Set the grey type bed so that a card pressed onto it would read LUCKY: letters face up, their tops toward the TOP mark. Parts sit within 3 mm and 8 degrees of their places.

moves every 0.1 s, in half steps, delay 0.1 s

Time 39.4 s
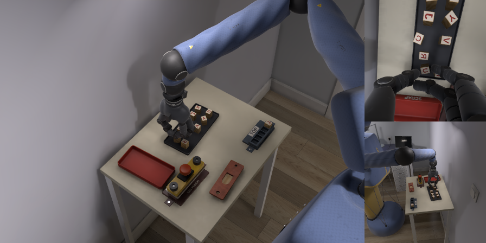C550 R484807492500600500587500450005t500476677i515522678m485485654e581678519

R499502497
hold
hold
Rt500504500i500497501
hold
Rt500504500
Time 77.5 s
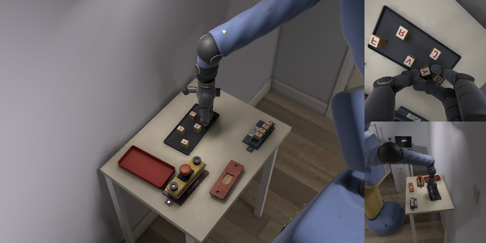C550 R512808514500600500510500599006t500475676i515523678m485485654e605664521

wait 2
Rt500504501i500497501
hold
Rt500504500i500497500
Ri500496499
Ri500495499
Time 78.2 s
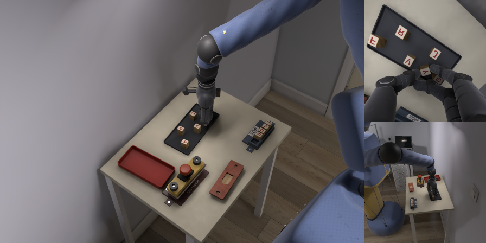C550 R512808514500600500510500599003t500478678i515520679m485486654e605664521

hold
Ri500496499
Rt500504499i500495499
Rt500506498
Rt500507497i500494498
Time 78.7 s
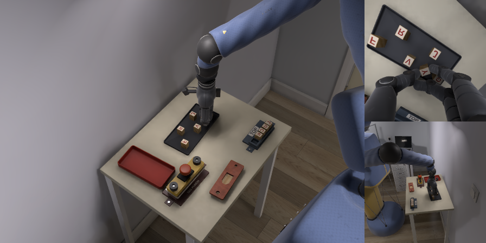C550 R512808514500600500510500599001t500478677i515517679m485486654e605664521

Rt500508497
hold
R499494497
R499484497
R501472496
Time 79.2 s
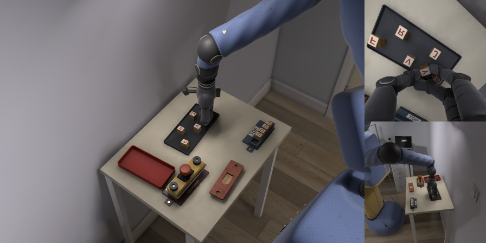C550 R512808514500600500510500599000t500479677i515517679m485486655e605664521

R501460496
R501454496500504500500
R506458494500514500500
R515468488500526500500
R527476482498546499500e532498505
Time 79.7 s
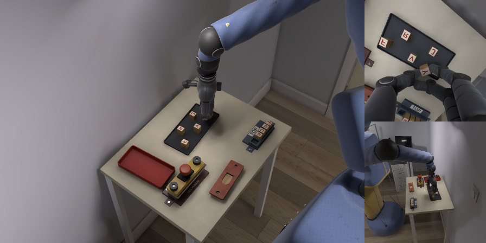C550 R513799513500600501515499599000t500479677i515517679m485486655e609659520

R536484474498564499500e544514513
R544488469498578499500e560548529
R552494465498588499500
R554496466498592499500
R550498464496594499500
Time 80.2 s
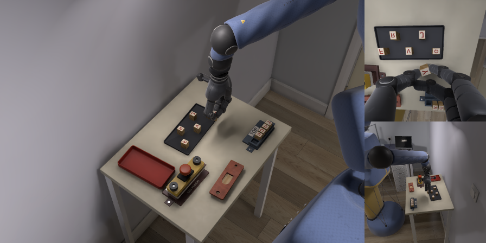C550 R523795507500600500569501572000t500479677i515517679m485486655e622665524

R550498464497590497500e547524510
R550498466497586497500e542506502
R549498468497586497500e541496497
R550498466497588497500e544504500
R550498464497590497500e546514503
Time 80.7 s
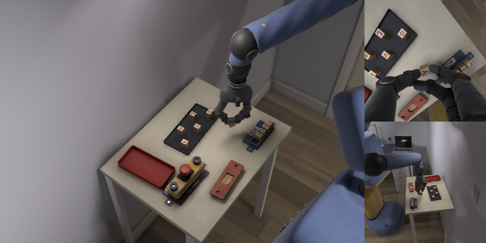C550 R537795498500600498600500498000t500479677i515517679m485486655e635668525

R550498466497588497500e547518503
R549500468497586497500e546518501
R544502471499576497500e540516501
R536504476499564497500e532516500
R525506481497548497500
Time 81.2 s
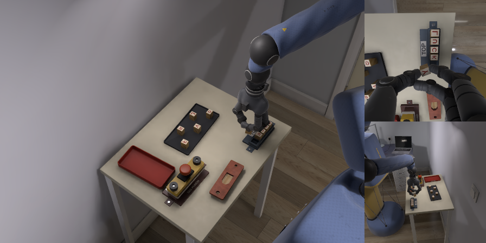C550 R550796490499600497569498427000t500479677i515517679m485486655e646671525

R518508485497534497500
R510508491499520497500
R504506493501508498500
R501504496
R501502498500500500500
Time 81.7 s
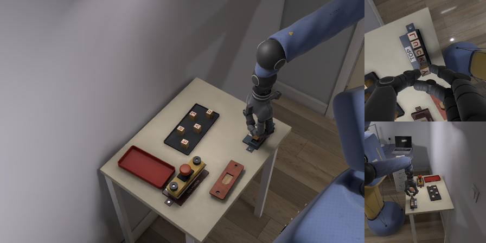C550 R555798487500600496546496411000t500479677i515517679m485486655e649674526

hold
hold
hold
R497508497499500497500
R496518499498500495500
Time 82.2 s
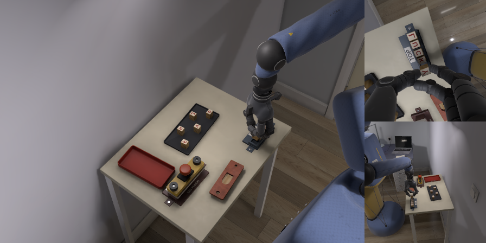C550 R555799487500600496546496411000t500479677i515517679m485486655e649674526

R498522499
R501518498
R501514498
R501510498
R499512497e497506501
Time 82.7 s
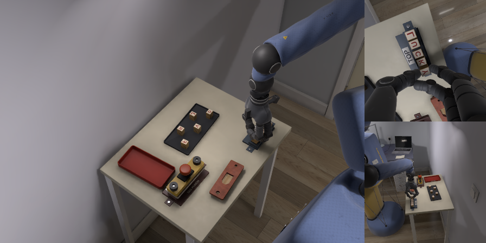C550 R555804487502600494545494411000t500479677i515517679m485486655e646677527

R499514497
R499510497
R499506497
hold
hold
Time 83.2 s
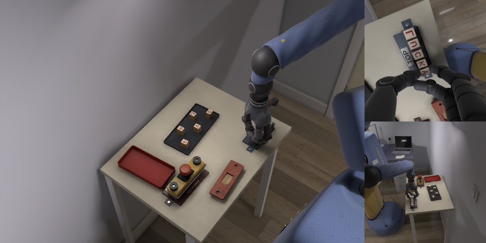C550 R555808487502600494545494411000t500479677i515517679m485486655e645679528

Rt500496500i500503500
Rt500497499
hold
Rt500498500i500503500
hold
Rt500500501
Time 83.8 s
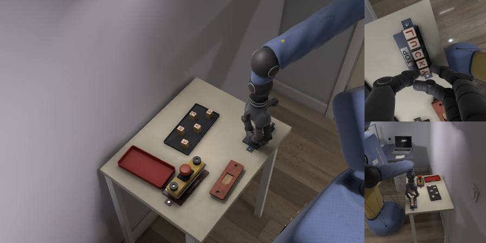C550 R555808487502600494545494411005t500475676i515521679m485485654e645679528

hold
Rt500501500
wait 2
R501490498i500501499
R501478496
R499454496
R499432497
R499414497e524450481
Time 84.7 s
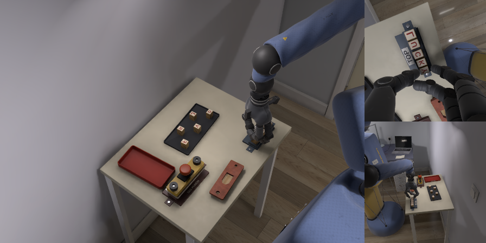C550 R555803487502600495545494411005t500476677i515522678m485485654e647676527

R499408496e524446479
R499422497e519458481
R499450497e515476488
R498474499
hold
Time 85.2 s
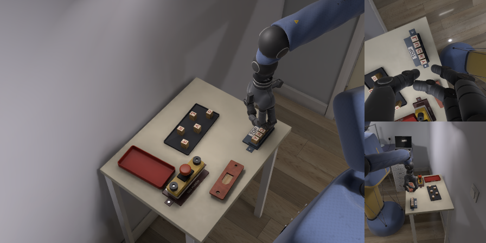C550 R555784487502600495545495411006t500476677i515523678m485485654e652664522

hold
hold
hold
hold
hold
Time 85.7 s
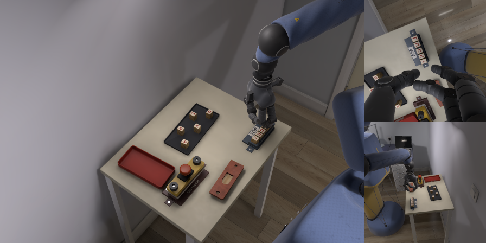C550 R555783487502600495545494411006t500476677i515523678m485485654e652664522

hold
hold
hold
hold
hold
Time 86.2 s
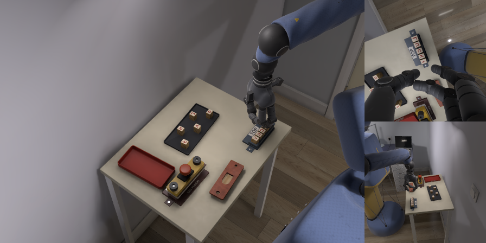C550 R555783487502600495545494411006t500476677i515523678m485485654e652664522

done
